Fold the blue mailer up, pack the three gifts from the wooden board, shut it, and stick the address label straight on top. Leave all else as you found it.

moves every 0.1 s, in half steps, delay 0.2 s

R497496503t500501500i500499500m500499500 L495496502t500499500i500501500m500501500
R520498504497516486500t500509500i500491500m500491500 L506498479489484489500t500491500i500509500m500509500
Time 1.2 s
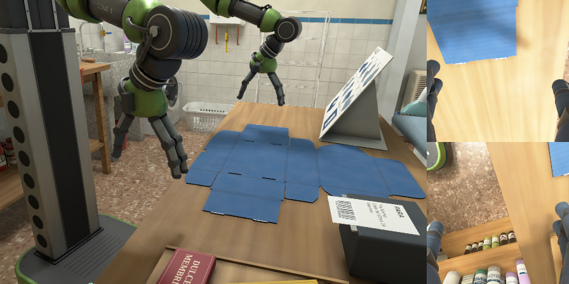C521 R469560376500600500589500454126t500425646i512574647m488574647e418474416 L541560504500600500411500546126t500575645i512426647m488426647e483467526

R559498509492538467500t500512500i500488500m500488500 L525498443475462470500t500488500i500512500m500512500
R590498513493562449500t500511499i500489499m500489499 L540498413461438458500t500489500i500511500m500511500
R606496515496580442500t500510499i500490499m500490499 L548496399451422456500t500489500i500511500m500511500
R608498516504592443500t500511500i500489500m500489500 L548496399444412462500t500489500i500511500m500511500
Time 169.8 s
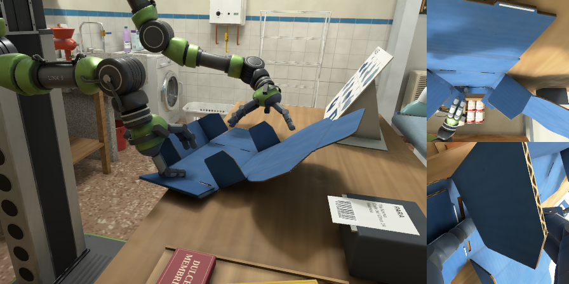C521 R484574410559567544521434572053t500465646i512535646m488536646e372523423 L539575468477567430593494463126t500594633i512407634m488407634e451513523

R500508506 L507522499
R502508512t500487501 L487512516
R504508521 L468506537
R507510531 L449506555
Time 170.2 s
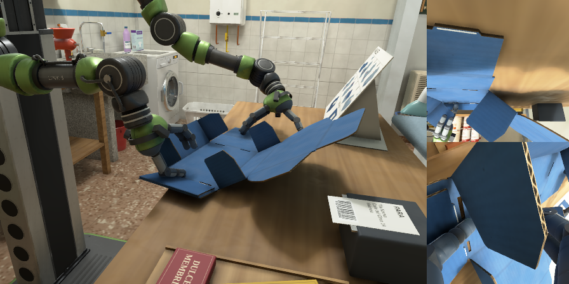C521 R484574410559567544521434572053t500465646i512535646m488536646e372523423 L545580466479574436592494462126t500594633i512407634m488407634e461507520

R510510539 L438506563
R511512541 L434504566
R510512539 L439504559
R508512533 L451502547
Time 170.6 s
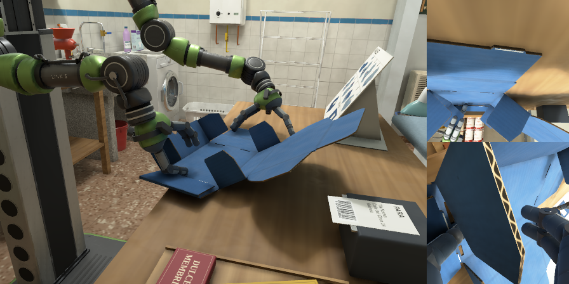C521 R485574414559568544521435573056t500462646i512535646m488536646e372523422 L537580475479575437593495463126t500594633i512407634m488407634e452512523

R503512525 L466500529
L481500514
R498514510t500492500 L491500505
hold
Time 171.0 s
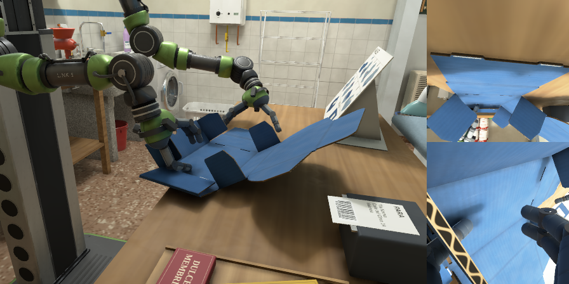C521 R487574418559568544521435573057t500461646i512535646m488536646e373523422 L530580483480575437593494463126t500594633i512407634m488407634e442517526

hold
Rt500491501
hold
Rt500492501 L494500498
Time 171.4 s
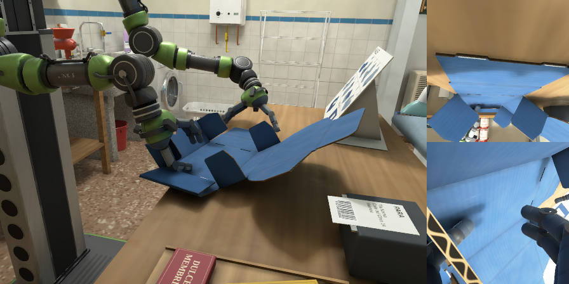C521 R487574419559567544521434573055t500463645i512535646m488536646e373523422 L529580483479575437593494463126t500594633i512407634m488407634e441518527

L469500487499504508500
R497510503504502502500 L440502473498508516500
R496510494506516502500 L435508469499504519500
R496508483509532506500 L449514471501500513500
R494506472510546506500t500491501 L472518480501496509500
